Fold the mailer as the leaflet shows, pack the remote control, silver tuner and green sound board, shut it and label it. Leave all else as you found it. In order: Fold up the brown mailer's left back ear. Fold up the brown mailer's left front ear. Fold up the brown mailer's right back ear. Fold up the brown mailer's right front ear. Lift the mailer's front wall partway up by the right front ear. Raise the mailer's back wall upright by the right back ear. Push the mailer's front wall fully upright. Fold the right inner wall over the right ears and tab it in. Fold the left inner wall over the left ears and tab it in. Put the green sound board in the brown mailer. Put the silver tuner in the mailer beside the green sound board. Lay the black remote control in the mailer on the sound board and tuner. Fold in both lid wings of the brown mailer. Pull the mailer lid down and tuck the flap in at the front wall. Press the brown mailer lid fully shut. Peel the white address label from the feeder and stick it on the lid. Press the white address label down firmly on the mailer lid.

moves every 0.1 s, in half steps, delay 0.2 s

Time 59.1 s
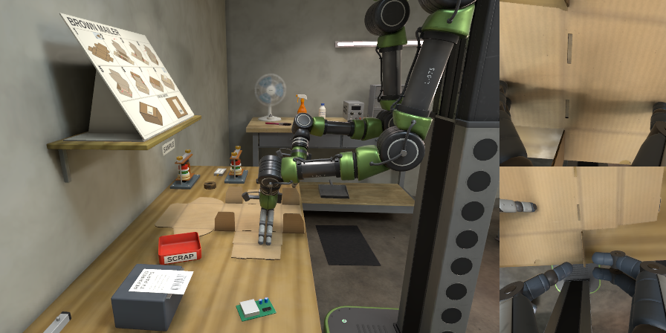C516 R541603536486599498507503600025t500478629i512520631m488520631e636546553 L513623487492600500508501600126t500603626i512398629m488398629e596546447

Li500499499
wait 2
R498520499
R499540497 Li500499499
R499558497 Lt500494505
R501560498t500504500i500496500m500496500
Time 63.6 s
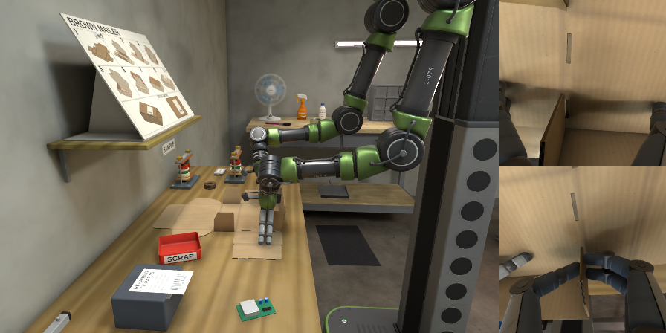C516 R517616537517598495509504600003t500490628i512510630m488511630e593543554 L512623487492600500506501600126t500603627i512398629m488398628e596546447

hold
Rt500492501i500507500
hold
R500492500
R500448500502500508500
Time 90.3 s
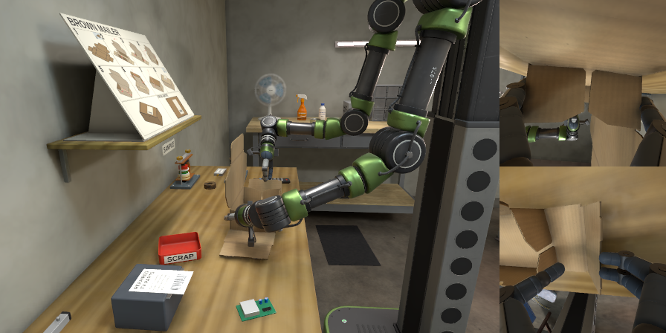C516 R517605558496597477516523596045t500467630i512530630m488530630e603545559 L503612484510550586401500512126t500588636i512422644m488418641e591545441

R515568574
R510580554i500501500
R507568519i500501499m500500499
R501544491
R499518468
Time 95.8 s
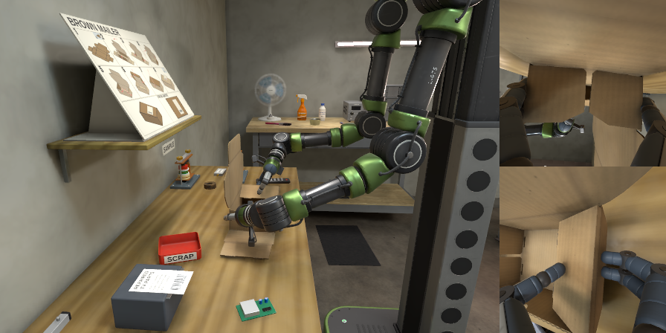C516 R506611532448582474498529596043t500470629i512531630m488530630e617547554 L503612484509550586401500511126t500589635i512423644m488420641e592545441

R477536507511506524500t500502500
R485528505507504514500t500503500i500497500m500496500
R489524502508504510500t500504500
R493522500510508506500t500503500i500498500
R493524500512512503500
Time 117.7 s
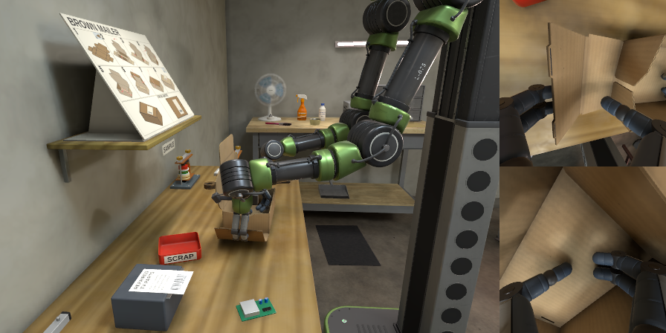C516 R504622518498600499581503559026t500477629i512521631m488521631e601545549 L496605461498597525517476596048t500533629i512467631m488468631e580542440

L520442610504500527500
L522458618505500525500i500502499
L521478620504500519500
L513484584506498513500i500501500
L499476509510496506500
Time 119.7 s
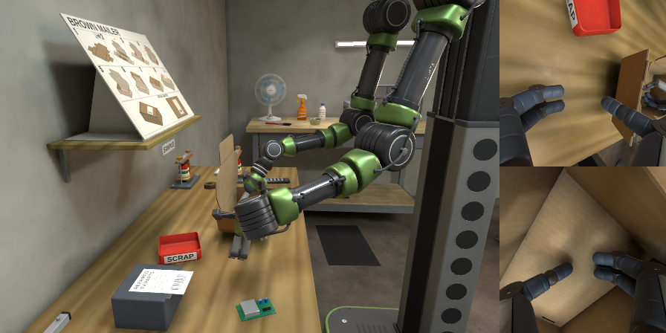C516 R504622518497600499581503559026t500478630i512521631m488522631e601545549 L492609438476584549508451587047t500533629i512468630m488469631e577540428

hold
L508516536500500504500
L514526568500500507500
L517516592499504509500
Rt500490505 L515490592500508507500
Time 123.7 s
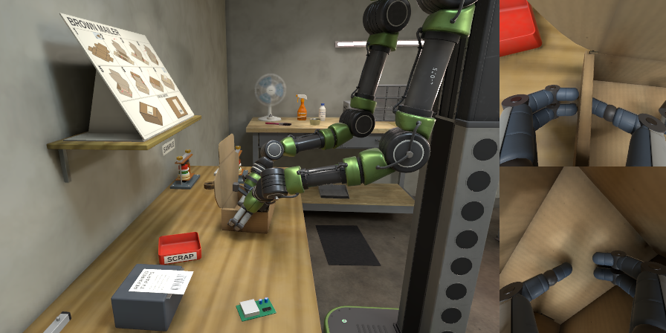C516 R504622517497600499581503559027t500477629i512521630m488521630e601545549 L486617484439578511517499599009t500512623i512487625m488487625e598546446

Li500508498
Lt500489495i500508498m500508498
Rt500494505 Lt500488494i500509497m500509497
Rm500501500 Lt500487493i500510496m500510496
Rt500495505 L496502495
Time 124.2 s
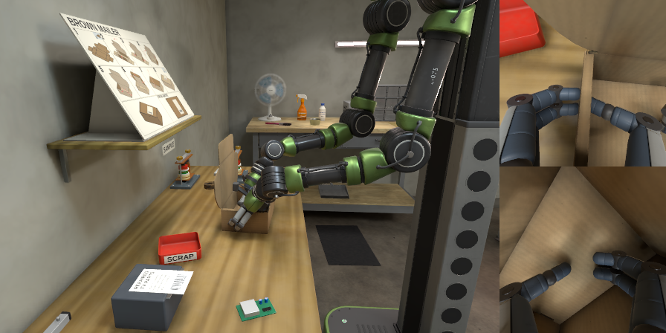C516 R504622517497600499581503559028t500476630i512521630m488521631e601545549 L486617483439579509516501599004t500511624i512490627m488490627e598546446

hold
Rt500496505 Lt500486491i500510495
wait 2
Rt500497505 L497510493t500489494i500507497m500507497
L497516493t500493497i500505498m500505498
L497524493t500495498i500503499m500503499
Rt500498504 L497530493t500496499i500502500m500502500
L497536493498498499500t500497500i500501501m500501501
L496536495t500498501i500500501m500500501
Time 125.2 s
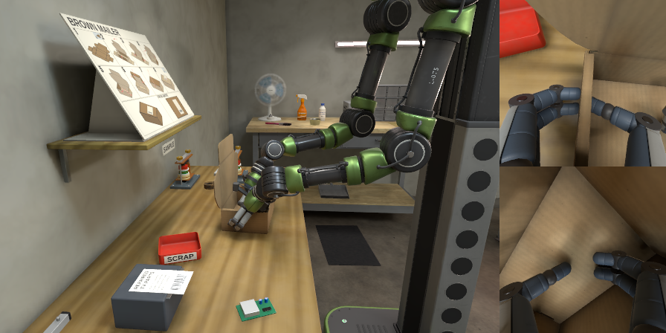C516 R504622517497600499581503559028t500476631i512521630m488522631e601545548 L486617483438578509516501599004t500511625i512490627m488490627e597546446

Rt500499503 L498528496496496500500t500498501
L498526496496496500500t500498501m500499501
Rt500500503 L498526496494496501500t500498500i500499500
L498526496493496503500
hold
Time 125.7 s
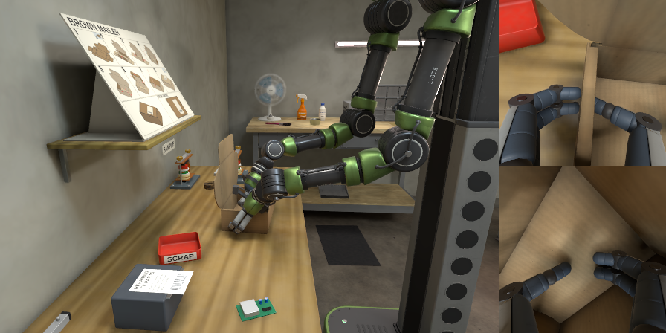C516 R504622517497600499581503559028t500476631i512521630m488522631e601545548 L486619483440580506514503599007t500513627i512490629m488489629e596546446

Rt500501502 L498524496497496505500t500498500
L497522498i500500501
hold
Rt500501502
R512530508 L497522498
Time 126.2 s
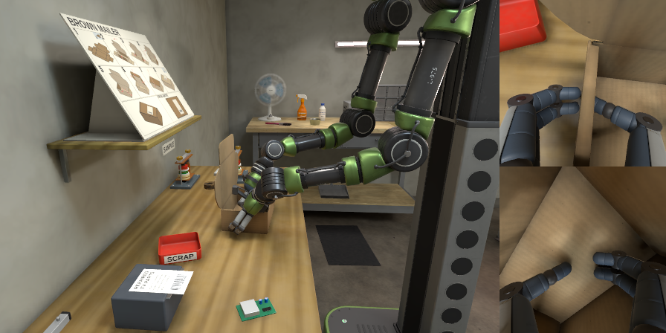C516 R504622517497600499581503559027t500477630i512521630m488522631e600545548 L486620483440580504513504599008t500514628i512489629m488489629e596546446

Rt500501502
hold
Rt500501502 L497502501500500500500
hold
Rt500502502
Rm500499500 Lt500496499i500501500m500501500
L498504499
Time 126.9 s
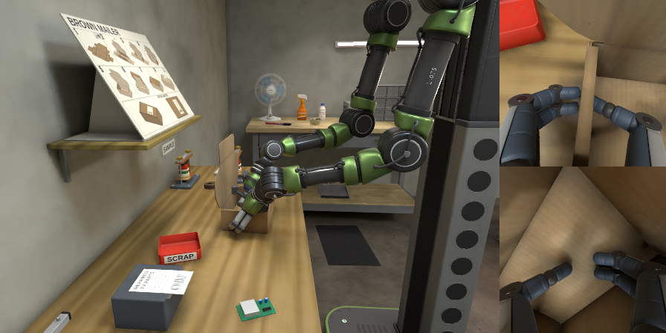C516 R504622517497600499581503559026t500478629i512522630m488522630e600545548 L486620483441581505513504599008t500514628i512489629m488489629e596546446

hold
Ri500499500
Rt500500503 L498512496501500503500
L497524493501500506500
Rm500500501 L495528492500498507500
L495528492496496507500
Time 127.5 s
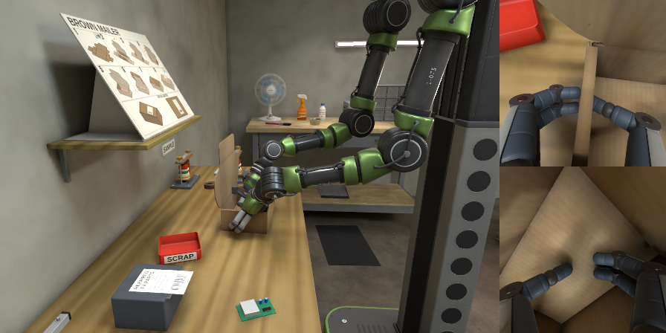C516 R504622517497600499581503559025t500478629i512521630m488521630e600545548 L486620483440580505513504599007t500513628i512490629m488489629e596546446

hold
R513530506i500501500m500501500 L497528493
Rt500502502
R513532506
Rt500502502
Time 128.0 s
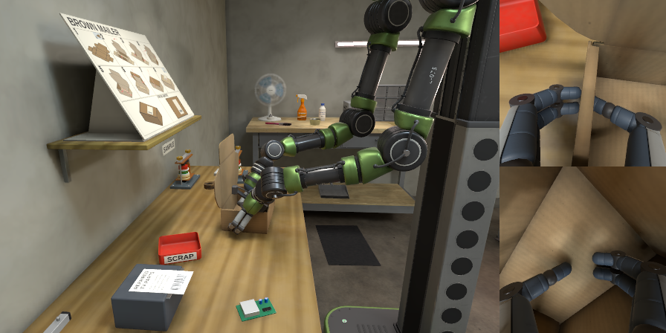C516 R504622517497600499581503559027t500477630i512521630m488521630e600545548 L486620483440580503512505599007t500514628i512490629m488490629e596546447

hold
Rt500502502
L496504500500500500500
hold
Rt500502502
R515530507t500502503
Ri500499501 Lt500497499
L496510495
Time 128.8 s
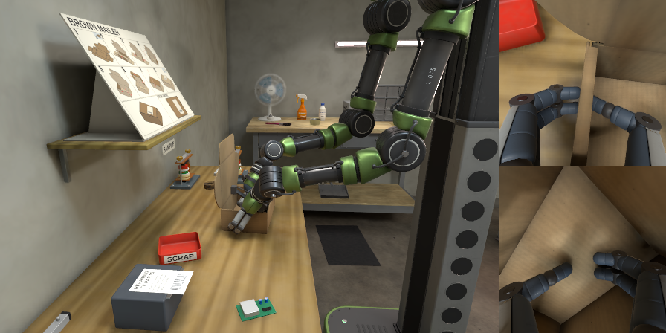C516 R504622517497600499581503559026t500478629i512522630m488522630e600545548 L486620483442581504513505599007t500513628i512490629m488490629e596546447

L495520492503500507500
Rm500499501 L496526491502500508500
L496526491499498509500
L498528492497496508500
L498528492
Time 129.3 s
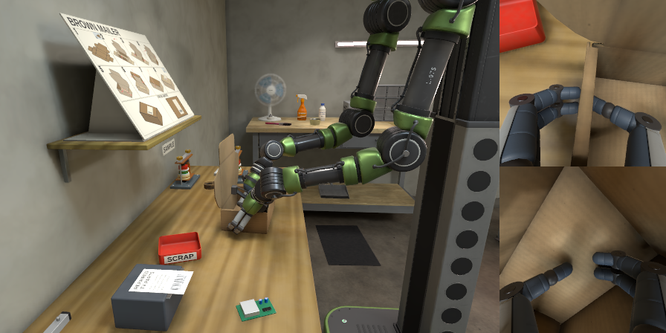C516 R504622517497600499581503559026t500478630i512521631m488521631e600545548 L486620483440580504512504599007t500513628i512490630m488490629e595546447

hold
hold
Ri500501499
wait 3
Rm500501500
Rt500502502i500500501
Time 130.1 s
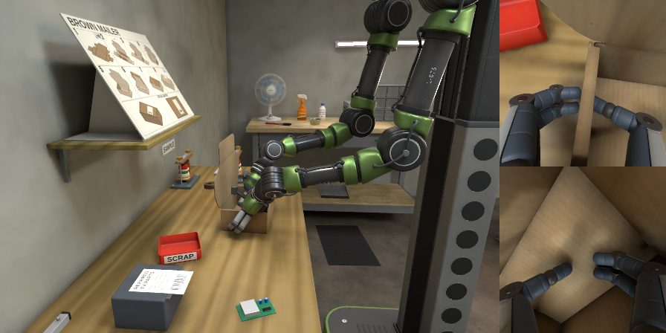C516 R504622517497600499581503559026t500477629i512521631m488521630e600545548 L486620483440580502511505599007t500514628i512490630m488490629e595546447

hold
hold
hold
hold
hold
Ri500499500
hold
hold
hold
Rt500502501
hold
hold
Ri500501500
Rt500503502
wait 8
Rm500501501
hold
Rt500504502
R515522507t500498503i500507501m500507501 L497524493
R515492507t500490503i500513500m500514501 L495518497t500499499i500497500m500497500
R515458507t500489502i500510500m500515500 L490508501t500505501i500492501m500492501
R510424504t500490502m500509500 L488500504t500508501i500490501m500490501
R501396503503496499500t500495499m500506499 L492488509500500507500t500507501i500492501m500492501
R506394516506476506500t500499498m500502500 L513468506501502498500t500506501
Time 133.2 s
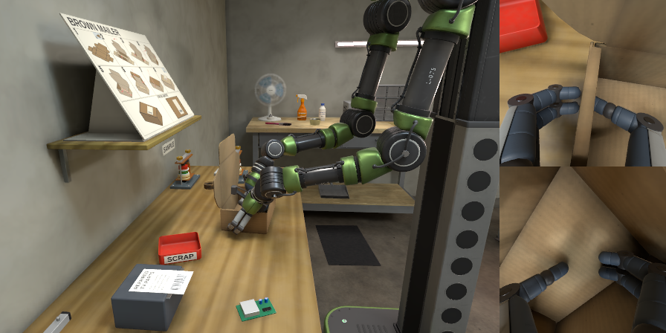C516 R506619518499600500581501559046t500469632i512531631m488533631e603546549 L485620483440580502511505599015t500517629i512485630m488485630e595546447

R514402537510456511500t500501498m500498500 L533446500502504489500t500502500
R522422562514440516500m500496500 L548428495503506481500i500499500
R527442581514434519500t500501499 L552424493502506475500t500499500
R528460594516432520500 L553424491503506473500
R526472593514436519500 L546428487500506474500t500505500i500494500m500494500
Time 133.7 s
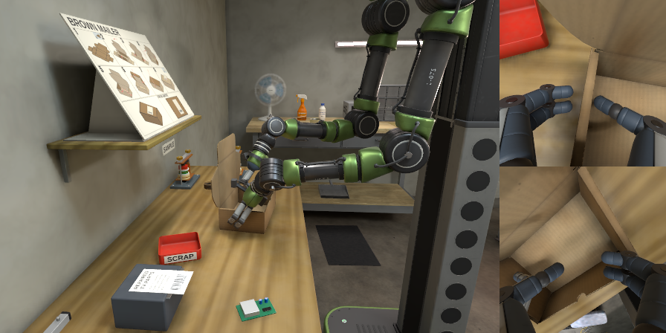C516 R507600525493600505565501576049t500466630i512532631m488533631e609546551 L489611483445584505514503599027t500523629i512479631m488479630e600546446

R520484565510454514500 L533440467499504476500t500513504i500486504m500486504
L518450445498502477500t500516511i500484510m500484510
R505498510 L509458430498500477500
L505464429497500479500t500509508i500492507m500492507
R500500500 L502476449i500496504m500495504
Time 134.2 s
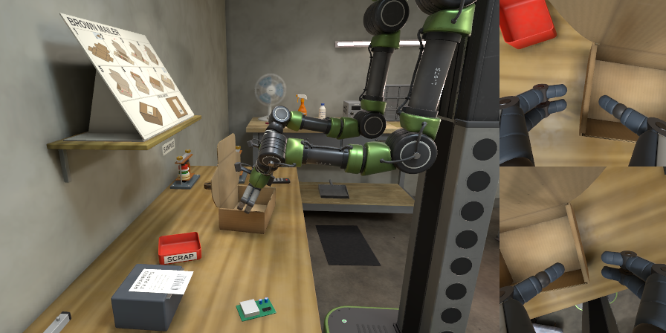C516 R511595539480598507535500594048t500467629i512532631m488532631e615547553 L496598478461592506517501599054t500536636i512465637m488465637e600546445

L501488472498500492500
Li500499501
hold
hold
L502500501
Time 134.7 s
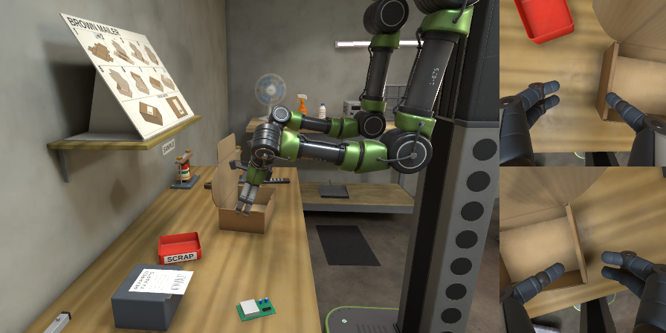C516 R511595539480598507535500594048t500467629i512532631m488532631e614547553 L497594469468595505517500599066t500542642i512459643m488459643e597546444

hold
hold
L504500500
hold
hold
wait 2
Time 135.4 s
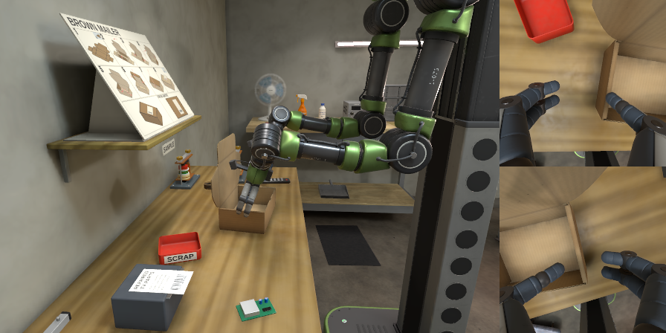C516 R511595539480598507535500594048t500467629i512532631m488532631e614547553 L497594470469595505517500599066t500542642i512459643m488459643e598546444

Lt500502501i500498501m500498501
Lt500511504i500489504m500490504
Lt500522505i500478505m500479505
Lt500526503i500472503m500473503
Lt500522500i500481501m500481501
Li500488499m500487499
Li500495499m500495499
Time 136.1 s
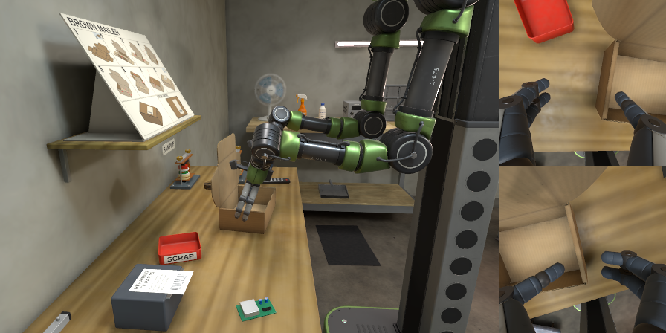C516 R511595539480598507535500594048t500467629i512532631m488532631e614547553 L497595470469595505517500599115t500566647i512434648m488434648e598546444

hold
hold
Rt500497503i500502502m500502502
Rt500487511i500512510m500512510
Rt500472516i500527516m500527516
Rt500464513i500534513m500534513
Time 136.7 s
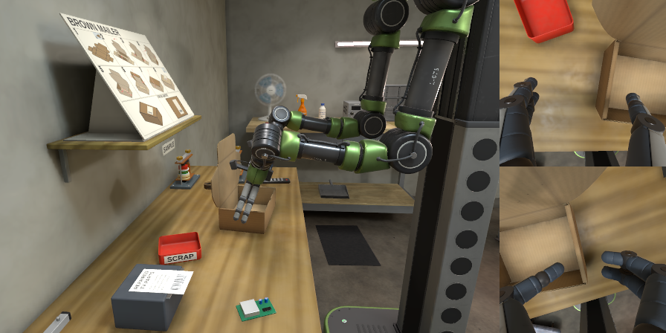C516 R511595539480598507535500594055t500463633i512536634m488536634e614547553 L497595470469595505517500599126t500575645i512426647m488426647e598546444

Rt500474507i500529506m500528506
hold
Rt500494499m500507500
hold
Rm500501500 Lt500499500i500501500m500501500
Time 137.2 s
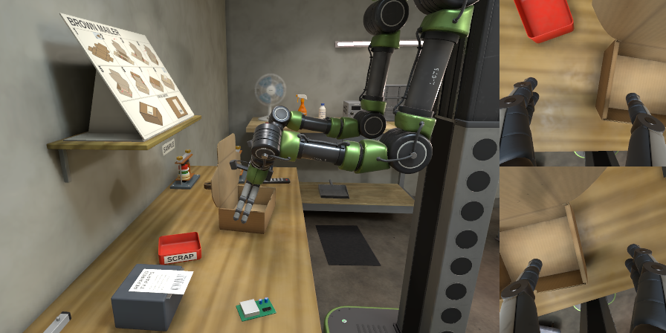C516 R511595539480598507535500594126t500426646i512574647m488574647e614547553 L497595470469595505517500599126t500575645i512426647m488426647e598546444

R497486524505504503500 L481490478488512511500t500491500i500509500m500509500
R488468563513510506500 L451474443469530530500t500488500i500512500m500512500
R483460605522518507500 L424466411450548544500t500489500i500511500m500511500
R485466631528522508500 L414468393440560549500t500489499i500510499m500511499
R492480616525520506500 L420480392435568546500t500489500i500510500m500511500
R499490575 L429488395432574540500t500489500i500511500m500511500
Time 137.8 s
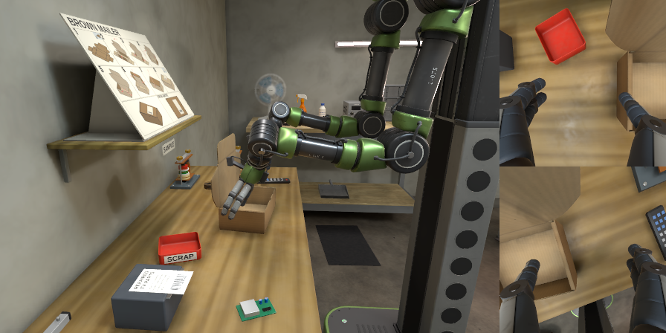C516 R509590552478596518542492590126t500425646i512574647m488574647e614547554 L486590458450587494535526590104t500561646i512440647m488441647e594546444

L444494402433578531500t500488500i500511500m500512500
L454498409432582521500t500488500i500511500m500512500
R503498499502500501500 L466504412433584512500t500489500i500511500m500512500
L479510418436586504500t500496500i500503500m500503500
L493518422437586495500t500485498i500512499m500511499
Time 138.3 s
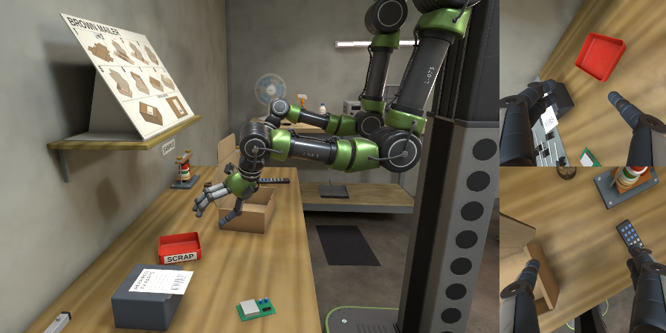C516 R508589562478594526547487587126t500425646i512574647m488574647e614547554 L473589438428569493562568538069t500544646i512456647m488458647e588544442

L505522422439588487500t500498500i500502500m500502500
L519528422441588477500t500486498i500511499m500512499
R502500501 L532530421445586467500t500504500i500499500m500498500
L547534419449584460500t500504500i500499500
L559536415452584453500
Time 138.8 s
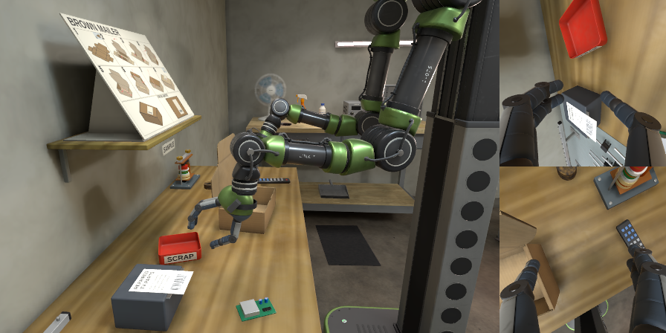C516 R508589562478594526547487587126t500425646i512574647m488574647e614547554 L474594421435575507570563466048t500532645i512466646m488467646e583543438

L573536409456582446500
L583536404461578439500
L592538400465574432500
L600546400470570428500
L584540421478556438500
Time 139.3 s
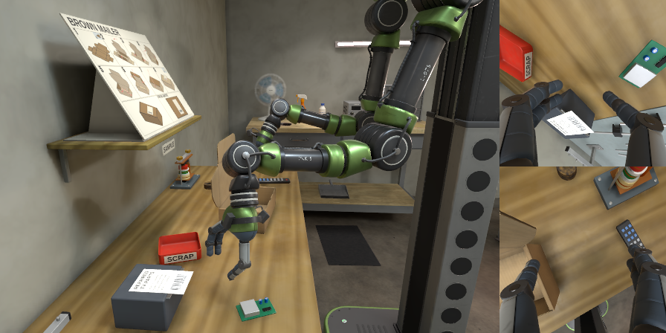C516 R508589562478594526547487587126t500425646i512574647m488574647e614547554 L489602402473596508550522416059t500539645i512463647m488462646e579541435

L555526452487534461500
hold
L508500495496504495500
L502498501
hold
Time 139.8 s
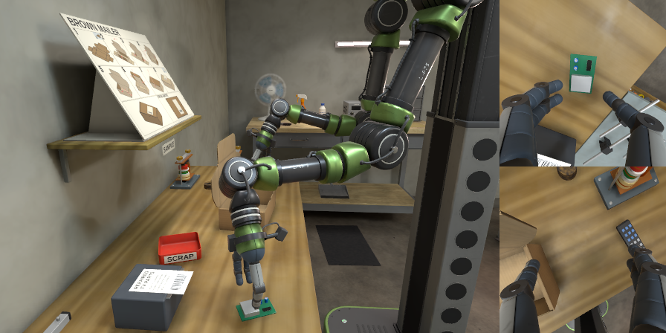C516 R508589562478594526547487587126t500425646i512574647m488574647e614547554 L500608391501600502531501405059t500539645i512463647m488462646e576540433

hold
L501504503
L500528504
L496554507
L497564505
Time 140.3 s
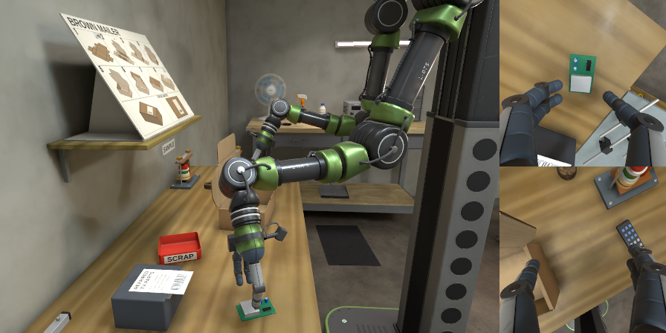C516 R508589562478594526547487587126t500425646i512574647m488574647e614547554 L500609392501600501531500405059t500539645i512463647m488462646e576540433

L498556503
L502536501
hold
hold
Lt500496500i500504500m500504500
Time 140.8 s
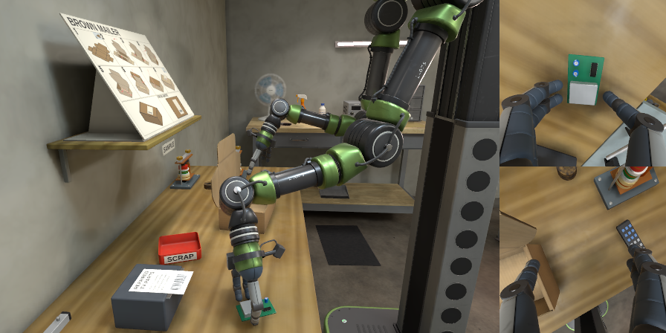C516 R508589562478594526547487587126t500425646i512574647m488574647e614547554 L499619392501600501531500405059t500539645i512463646m488462646e573538432

Lt500495500i500505500m500505500
hold
Lt500495500i500505500m500505500
Lt500495500i500505500m500505500
Li500505500
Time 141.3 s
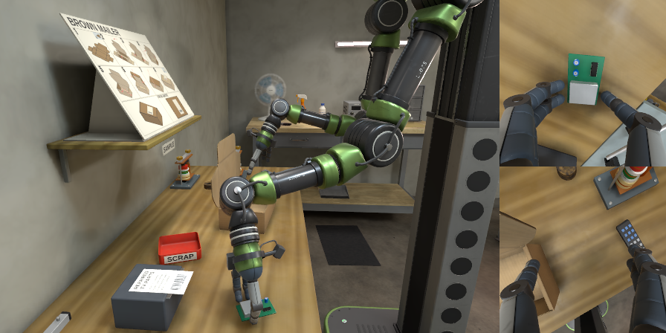C516 R508589562478594526547487587126t500425646i512574647m488574647e614547554 L499619392501600501531500405052t500535645i512466647m488466646e573538432

Lt500496500i500505500m500504500
Lt500495500i500505500m500504500
Li500505500m500504500
Lt500496500i500505500m500504500
Lt500496500i500505500m500504500
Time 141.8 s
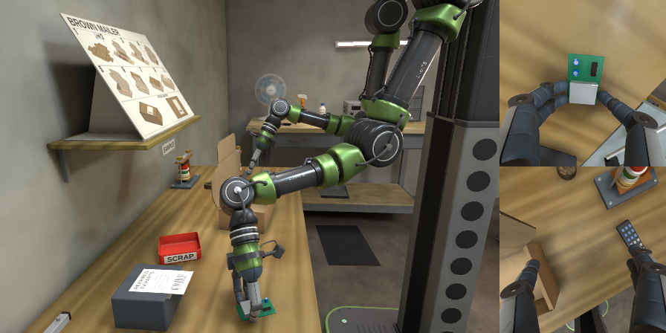C516 R508589562478594526547487587126t500425646i512574647m488574647e614547554 L499619392501600501531500405041t500530645i512471647m488472646e573538432

Lt500496500i500505500m500504500
Lt500495500i500501500m500499500
Lt500497499i500502499m500502499
Lt500491497i500507498m500506498
Lt500486496i500511497m500511498
Lt500486496i500512497m500511498
L503496502t500486496
L504488500m500510498
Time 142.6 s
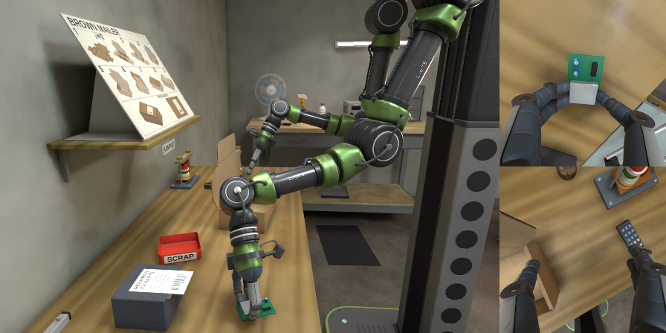C516 R508589562478594526547487587126t500425646i512574647m488574647e614547554 L499619392501600501531501405034t500526645i512475646m488475646e573538432

L504472500
L503460499m500511497
L502464501
L503478502
hold
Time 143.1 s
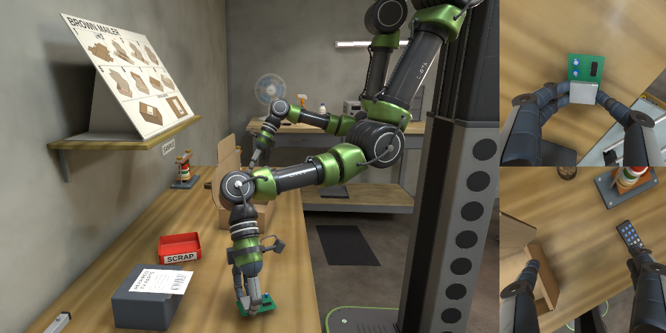C516 R508589562478594526547487587126t500425646i512574647m488574647e614547554 L499614392501600501531500405034t500526645i512475646m488475646e574539432

hold
hold
L484468544500506500500
L467440588498512499500
L457428634498516499500
L459436657497518498500
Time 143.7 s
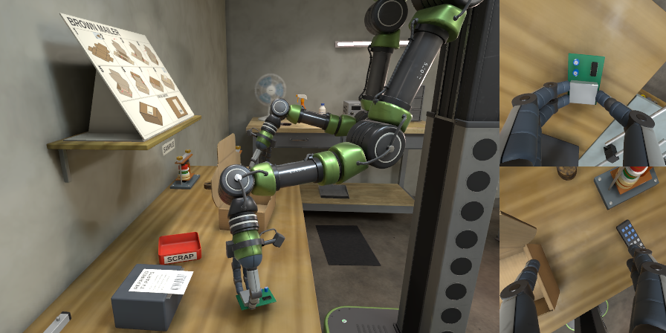C516 R508589562478594526547487587126t500425646i512574647m488574647e614547554 L497609398501600501528500404034t500526645i512475646m488475646e575539434

L467448667498520499500
L474456671498520499500
L485462673498522499500
L492464673498522499500
L501468674500522500500
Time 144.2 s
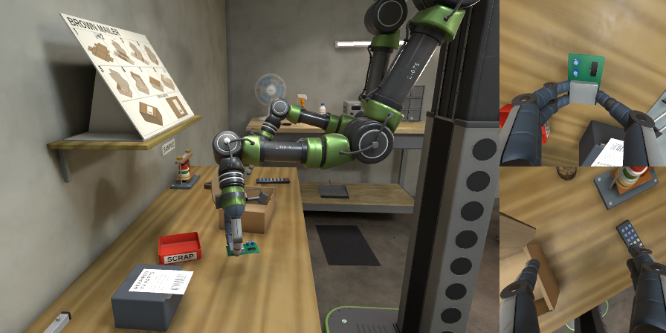C516 R508589562478594526547487587126t500425646i512574647m488574647e614547554 L490599431502600498515497401034t500526645i512475646m488475646e573539445

L507470675502522501500
L514472675502524501500
L518474676502526501500
L524478674504526500500
L529486673504526500500
